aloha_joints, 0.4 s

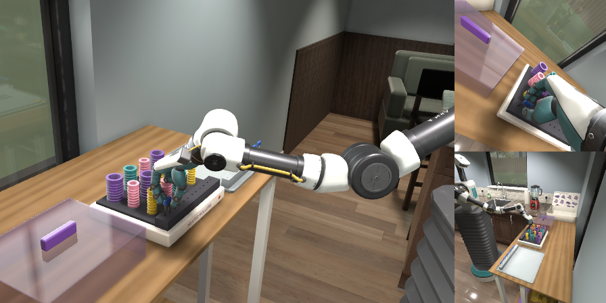R joints 48 -11 51 -26 -65 30, 688 -160 104, 3 0 -100, 94 -35 3, 17, tips 15 31 124, 24 63 126, 6 63 125, -10 40 64, -21 40 57. Torso joints 459. Base. Camera 492 659 601, 8 -91 -40, -99 -11 7
[0.838, -0.193, 0.897, -0.449, -1.136, 0.522, 0.17, 0.015, 0.031, 0.124, 0.024, 0.063, 0.126, 0.006, 0.063, 0.125, -0.010, 0.040, 0.064, -0.021, 0.040, 0.057, 0.459, 0.000, 0.000, 0.000]

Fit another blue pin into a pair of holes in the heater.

[0.858, -0.192, 0.991, -0.427, -1.240, 0.472, 0.18, 0.015, 0.031, 0.125, 0.024, 0.063, 0.126, 0.006, 0.063, 0.125, -0.010, 0.040, 0.065, -0.022, 0.040, 0.058, 0.459, 0.000, 0.000, 0.000]
